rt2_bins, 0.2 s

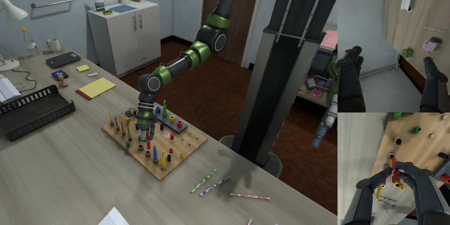R 618 -298 117, 0 0 -100, -93 -37 0, 3, tips 0 -10 146, 12 11 146, -12 9 147. L 546 222 405, 86 0 -51, -51 0 -86, 126, tips 0 75 145, 12 -74 147, -12 -74 147. Base. Camera 1047 142 775, -60 -46 -65, -60 80 -1

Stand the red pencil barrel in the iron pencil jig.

0 94 131 137 127 129 130 255 128 128 128 128 128 128 128 128 128 128 128 128 128 128 128 0 128 128 128 128 128 128 128 128 128 128 128 128
